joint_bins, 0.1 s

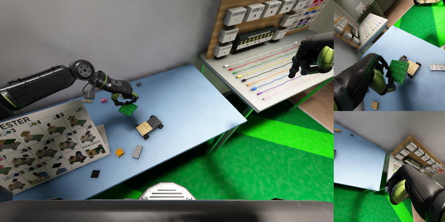R joints 74 83 -39 119 89 -89 25, 398 -357 1174, -1 0 -100, 99 17 -1, 0, tips 21 44 81, 17 48 125, 6 43 74, -10 40 66, -23 38 59. L joints 75 54 -84 96 105 -55 -40, 479 180 939, -2 -1 -100, -28 96 0, 16, tips 17 -25 107, 18 -67 108, 7 -45 63, -10 -43 56, -22 -42 51. Torso joints 456. Base. Head 0 54. Camera 95 0 1415, 59 0 -81, 0 -100 0

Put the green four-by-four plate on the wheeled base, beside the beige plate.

128 128 128 128 128 128 128 0 128 128 128 128 128 128 128 128 128 128 128 128 128 128 128 122 114 128 115 129 127 114 1 128 128 128 128 128 128 128 128 128 128 128 128 128 128 128 128 128 128 128 128 128
